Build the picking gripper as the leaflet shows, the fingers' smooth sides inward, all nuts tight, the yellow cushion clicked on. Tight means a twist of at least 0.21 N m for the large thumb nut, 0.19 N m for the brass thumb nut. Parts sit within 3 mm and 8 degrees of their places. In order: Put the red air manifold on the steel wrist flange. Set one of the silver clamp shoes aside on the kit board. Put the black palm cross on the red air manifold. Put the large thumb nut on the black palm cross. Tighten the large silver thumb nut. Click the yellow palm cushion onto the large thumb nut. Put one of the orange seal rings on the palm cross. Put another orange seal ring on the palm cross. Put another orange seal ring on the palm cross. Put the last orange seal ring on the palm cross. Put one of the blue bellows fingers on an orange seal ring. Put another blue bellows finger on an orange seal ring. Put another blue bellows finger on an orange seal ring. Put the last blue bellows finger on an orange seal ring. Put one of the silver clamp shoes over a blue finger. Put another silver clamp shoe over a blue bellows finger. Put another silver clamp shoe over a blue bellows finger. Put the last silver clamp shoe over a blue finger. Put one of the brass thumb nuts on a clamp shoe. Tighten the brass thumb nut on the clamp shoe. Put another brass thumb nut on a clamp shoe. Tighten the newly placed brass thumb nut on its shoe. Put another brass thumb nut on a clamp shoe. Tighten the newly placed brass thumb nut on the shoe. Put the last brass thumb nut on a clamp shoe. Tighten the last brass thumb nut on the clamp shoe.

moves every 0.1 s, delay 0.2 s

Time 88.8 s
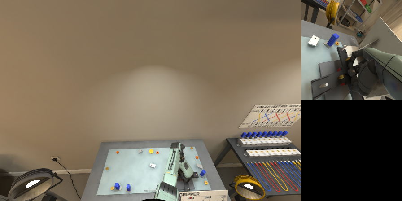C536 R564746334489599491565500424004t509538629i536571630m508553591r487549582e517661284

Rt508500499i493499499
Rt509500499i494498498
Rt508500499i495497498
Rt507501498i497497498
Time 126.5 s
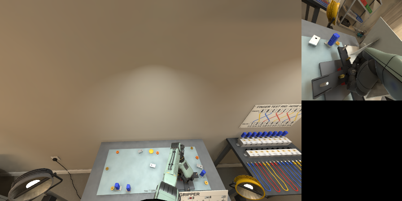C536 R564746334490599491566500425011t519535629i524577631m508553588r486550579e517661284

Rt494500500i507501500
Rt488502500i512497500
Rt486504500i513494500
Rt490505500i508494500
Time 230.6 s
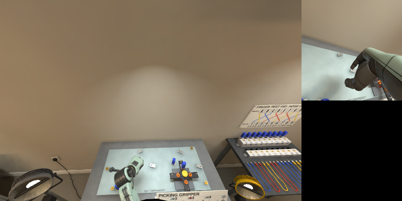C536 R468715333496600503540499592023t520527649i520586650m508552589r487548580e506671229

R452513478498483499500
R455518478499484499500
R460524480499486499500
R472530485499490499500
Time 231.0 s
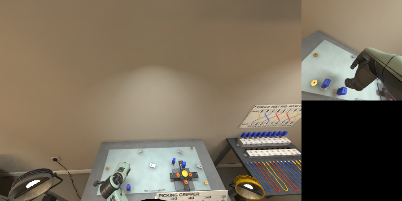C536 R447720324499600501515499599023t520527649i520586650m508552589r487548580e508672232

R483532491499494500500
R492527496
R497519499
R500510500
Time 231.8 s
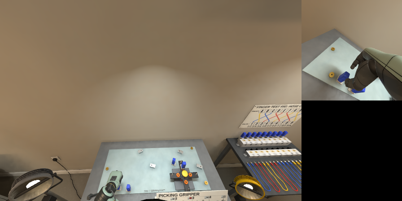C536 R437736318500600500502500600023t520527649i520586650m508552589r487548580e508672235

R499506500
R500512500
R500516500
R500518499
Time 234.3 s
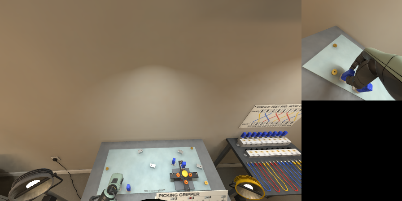C536 R436745318500600500502500600010t519534648i521573650m508552583r487548574e507672235

R501491501m500500496r500501497
R501481501
R504470501500502500500t503518495m500501497r500501497
R508462503500503500500
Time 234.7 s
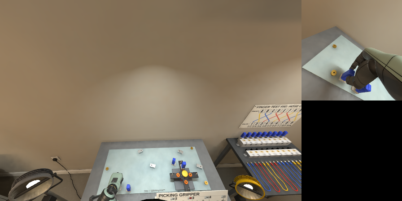C536 R437742318500600500502500600010t519534648i521573650m508553578r487549570e507672235

R516458508500505500500
R525458512500509499500i502483495m500501499r500502499
R534464515499512499500
R541472517499514499500
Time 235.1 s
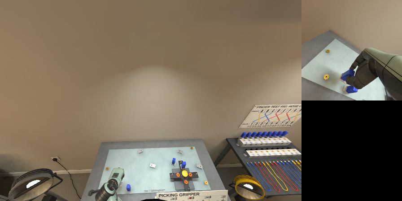C536 R442726321499600500508500600010t520534648i521573650m508554576r487550568e509672233

R546479517500516499500
R549484517500517499500
R551488515500517499500
R552491514501517499500
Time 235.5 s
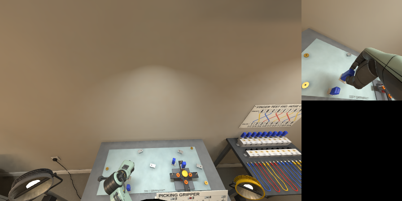C536 R460714328499600499530501596010t520535648i521574650m508554575r487552567e508672231

R553493512501518499500
R553494509500519499500
R554495507500519498500
R555497506500519498500
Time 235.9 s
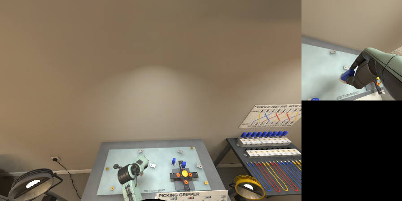C536 R483710333498600500553501585010t520535648i521574650m508554575r487552567e506671229

R555498503500519499500
R555498501500519499500
R555499498500519498500
R554500496500519498500
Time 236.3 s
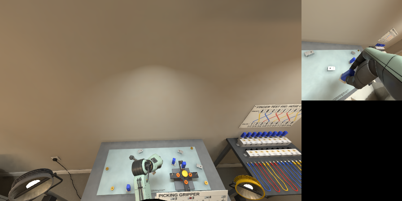C536 R506709335498600499575502567010t520535648i521574650m508554575r487552567e502672229

R554500494500519498500
R554501492500518498500
R553503489500518498500
R553504487500518499500
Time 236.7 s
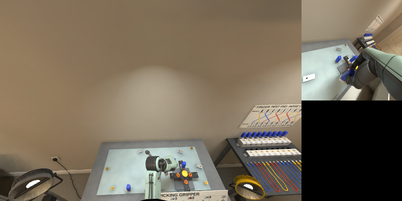C536 R530708333499600500590501543010t520535648i521574650m508554575r487552567e499672232

R552506485500518499500
R550508484500518498500
R544512485500515498500
R535516487500512498500
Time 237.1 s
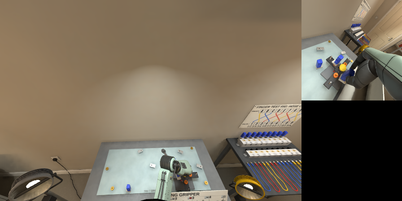C536 R552711327498600500598502518010t520535648i521574650m508554575r487552567e498672236

R520519492499508499500
R508518497
R502511499
hold
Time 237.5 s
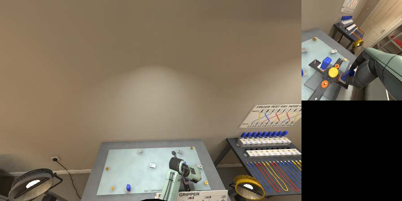C536 R565718322498600500600502503010t520535648i521574650m508554575r487552567e499672240

R500500500
hold
hold
R501501501500500499500
R502502501
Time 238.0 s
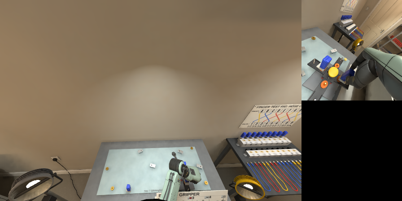C536 R565720322499600500600501503010t520535648i521574650m508554575r487552567e499672239

R502503501501500499500
R501504501
R500505500
R500505500
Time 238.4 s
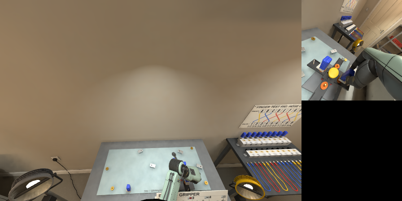C536 R566721322501600500600499503010t520535648i521574650m508554575r487552567e499672239

R500505500
R500505500
R500505500
R500505500
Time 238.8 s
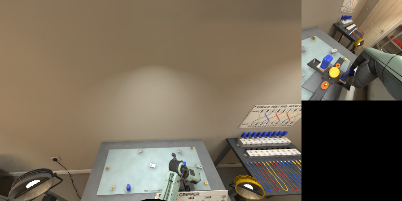C536 R566723322501600500600499503010t520535648i521574650m508554575r487552567e499672239

R500503500
R500501500
hold
R500501500
hold
Rt501509498i501491497
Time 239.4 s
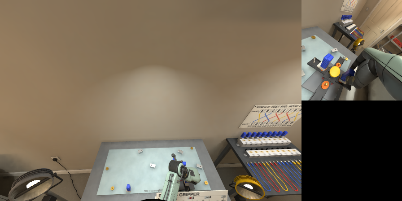C536 R566725323501600500600499503011t520534648i521574650m508554575r487552567e499672239

Rt500499500i500499500
Ri500501500
hold
Rt500499500i500501500
hold
Rt500495500i499505500m500500501r500500501
Rt500492500i498511499m500500502r500498505
Ri499509499m500498508r500499506
Rt500497500m500497510r500499506
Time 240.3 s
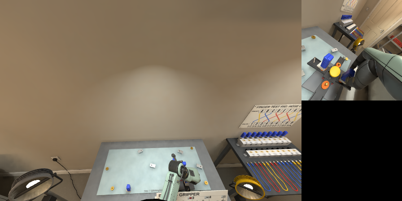C536 R566725322501600500600499503018t520530648i520579651m508554576r487552568e499672239

Rt500501500i500501500m500498509r500499506
Rm499500506r500498505
R500495500i500499500r500498504
R500486500
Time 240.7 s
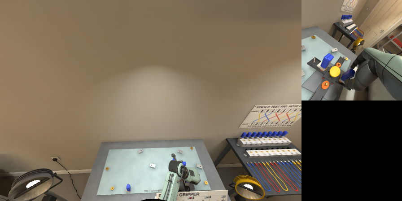C536 R566725322501600500600499503024t520526648i520587650m508551587r487550576e499672239

R495478502499498500500m500501501
R487473505499495500500r500500501
R475475509498490500500
R464484511497485500500
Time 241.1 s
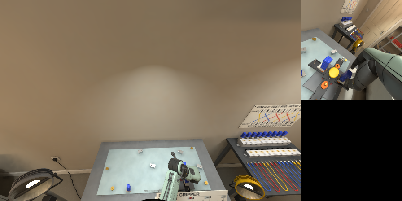C536 R564718323501600500600499505023t520527648i520586650m508552589r487548579e499672239

R457491512496483500500
R454495511496482500500
R454497509497481500500
R454498507497482500500
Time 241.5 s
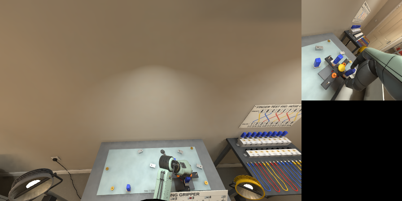C536 R548711328503600496596499527023t520527648i520586650m508552589r487548580e499672237

R454499505497482500500
R453500504497481500500
R453501501497481500500
R452502499497482499500
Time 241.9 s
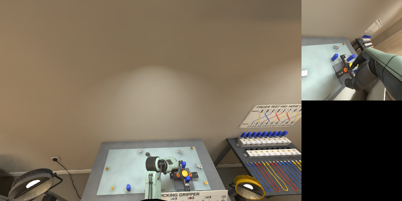C536 R528710330507599492585498552023t520527648i520586650m508552589r487548580e499672232

R452502498498482499500
R452503496498482499500
R452504493497482499500
R451505491497482499500
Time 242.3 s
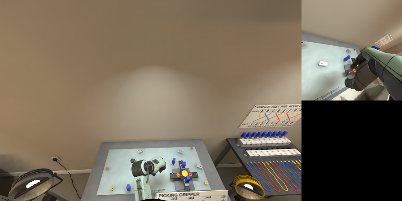C536 R508710330512599491568498574023t520527648i520586650m508552589r487548580e502672228

R451506490498482499500
R450508488498481499500
R450510486498481499500
R451513484498482498500
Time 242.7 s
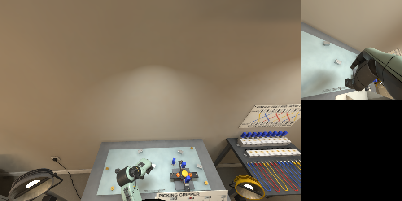C536 R487712326519598492545499589023t520527648i520586650m508552589r487548580e507671228

R453519484498483498500
R456527484498484499500
R466533486498488500500
R478536490499492500500
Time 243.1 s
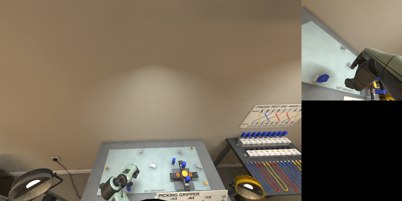C536 R466718320525597496520499598023t520527648i520586650m508552589r487548580e510671230

R489534495
R496527498500498501500
R499517499
hold
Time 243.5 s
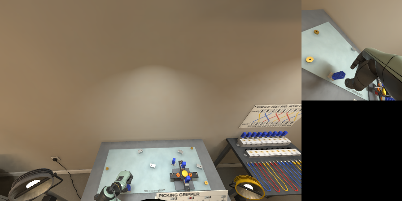C536 R458733316527596497510500599023t520527648i520586650m508552589r487548580e510671232

R500501500
hold
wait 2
R500506500
R500513500500501500500
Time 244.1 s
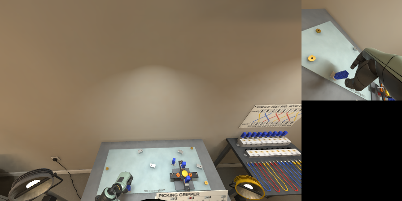C536 R458736316526597498509500600023t520527648i520586650m508552589r487548580e510671232

R500517500
R500518500500501500500
R500515499
R500510499
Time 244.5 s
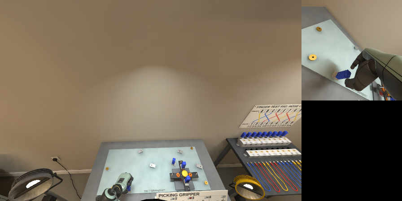C536 R458740316526596497510500599023t520527648i520586650m508552589r487548580e509672233

R500505500
hold
hold
hold
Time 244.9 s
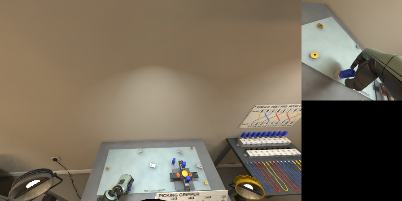C536 R458745316526596497511500599023t520527648i520586650m508552589r487548580e509672233

Rt500502500i500497500
Rt500504500i500496500
Ri500496500
Rt500503500i501495500
Rt500503500i501495500
Ri500495500
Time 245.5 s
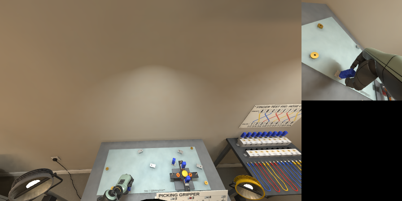C536 R458745316526597497511500599019t520530648i520583650m508552589r487548580e509672233

Rt500503500i500496500
Rt499503500i500495500
Rt499503500i500495500
Rt499500500i500499500
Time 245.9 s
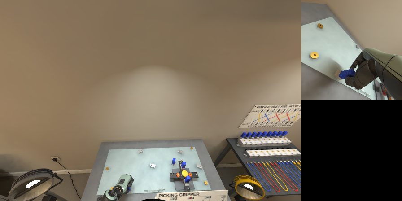C536 R458745316526597497511500599013t520533648i521578650m508552589r487548580e509672233

Rt501507499i501493498m500500499r500500498
Rt502514497i502487496m500500496r500500496
Rt503518495i503484494
Rt502517495m500500496r500500496
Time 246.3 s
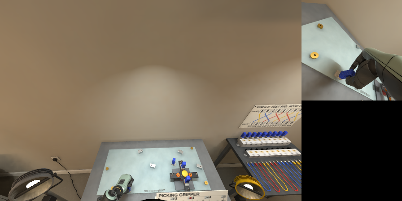C536 R458745316526597497511500599011t519533649i521575650m508553589r487548579e509672233

Rt502518495i503482495m500500496r500500497
Rm500500496r500500497
Rm500500496r500501497
hold
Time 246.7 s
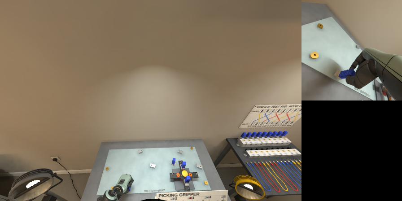C536 R458745316526597497511500599009t520536648i522575650m508553584r487548574e509672233

Ri502482494m500500496r500501497
R501495500
R501486500m500501497r500501497
R503474503
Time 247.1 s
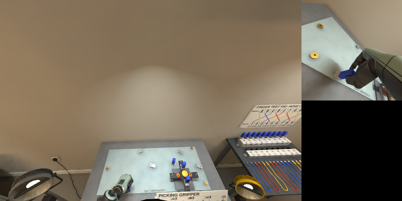C536 R458745316526597497511500599009t520535648i521574650m508553579r487549571e509672233

R507464506
R513460511m500500499r500502499
R521460519500499500500
R530465525
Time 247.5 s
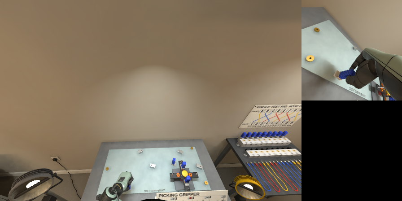C536 R459735317526597497511500599010t520535648i521574650m508554576r487550568e510671232

R537472528500499499500
R540479529500498499500
R542484528
R544488526501498499500
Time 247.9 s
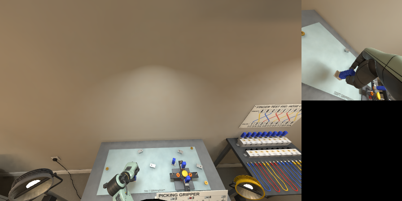C536 R471720327525597497509501600010t520535648i521574650m508554576r487552567e508671229

R545491523501498499500
R545493520501498499500
R547495516
R548496512501498499500
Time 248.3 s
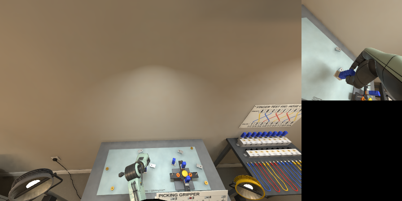C536 R491714338525597497506501600010t520535648i521574650m508554576r487552567e504671228

R549497508
R550498505501498499500
R551500500500498499500
R551501495500498499500
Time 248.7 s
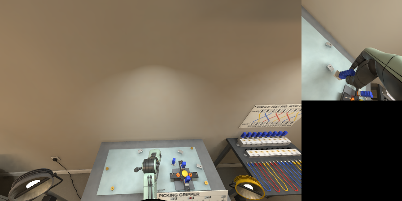C536 R512712344525597499503501600010t520535648i521574650m508554576r487552567e500672230

R550502489500498499500
R549504485500498499500
R545506482
R540509481500499499500
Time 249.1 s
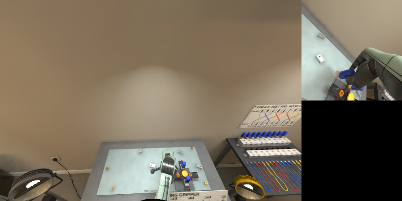C536 R534712342526597500500501600010t520535648i521574650m508554576r487552567e497672232

R528513485500499499500
R514517492
R504514497
hold
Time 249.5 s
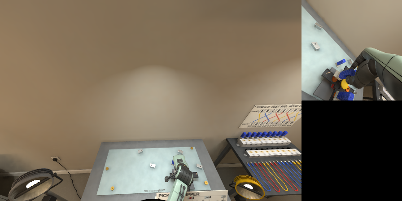C536 R551716335526597501497500600010t520535648i521574650m508554576r487552567e495672233

R499500500500500500500
hold
hold
hold
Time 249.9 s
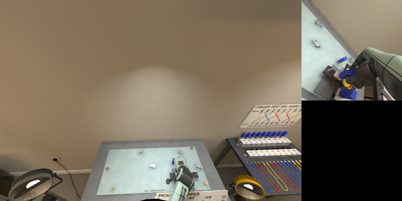C536 R552720334526597501497500600010t520535648i521574650m508554576r487552567e494672233

R500501501501501499500
R500502502502501498500
R500504501
R500505500
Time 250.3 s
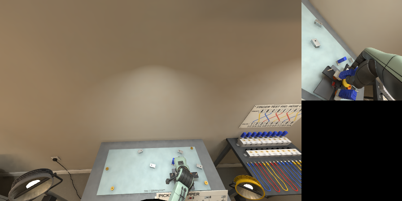C536 R552720334527596501498499600010t520535648i521574650m508554576r487552567e494672233

R500505500
R500505500
R500505500
R500505500
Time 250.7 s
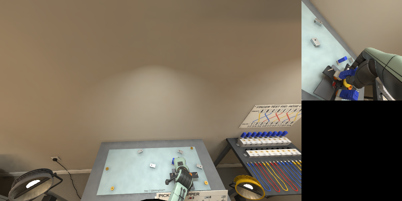C536 R552722334527596502498499600010t520535648i521574650m508554576r487552567e494672232

R500505500
R500505500
hold
Rt504518495
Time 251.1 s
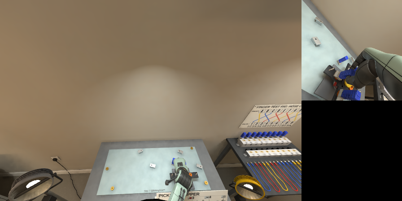C536 R552724334527596502498499600010t520535648i521574650m508554576r487552567e494672232

hold
hold
Rt502513497i502487496
Rt500504499i500496499
